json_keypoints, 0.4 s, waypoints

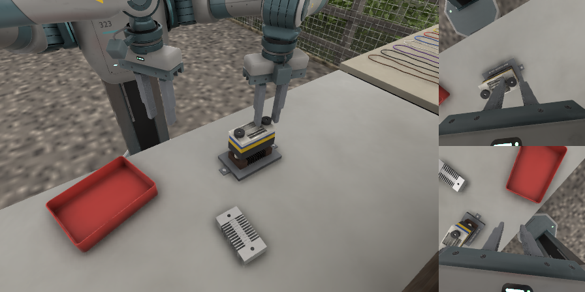R 523 -40 154, 0 0 -100, -83 -55 0, 45. L 631 197 123, -1 0 -100, 25 97 0, 37. Base. Camera 1005 -153 512, -62 35 -70, 50 87 -1
{"right": {"points": [523.7, -39.3, 274.1, 550.5, -21.6, 153.9, 496.4, -57.6, 154.2]}, "left": {"points": [631.9, 196.9, 243.3, 638.4, 224.2, 123.2, 624.0, 168.9, 123.4]}, "base": [0.0, 0.0, 0.000]}

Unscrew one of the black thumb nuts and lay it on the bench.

{"right": {"points": [523.7, -39.3, 273.9, 550.5, -21.7, 153.7, 496.4, -57.7, 154.0]}, "left": {"points": [632.7, 196.6, 242.9, 635.5, 212.2, 122.8, 628.5, 179.9, 123.0]}}
